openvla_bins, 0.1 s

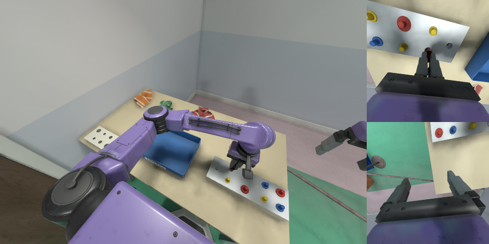R 486 108 375, 0 67 74, -88 -35 31, 94. L 214 179 513, 0 67 74, -88 -35 31, 9. Base. Head 28 48. Camera 1389, 0 -67 -74

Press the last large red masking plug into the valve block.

128 128 128 128 128 128 255 128 129 130 128 128 128 1 128 128 128 128 128
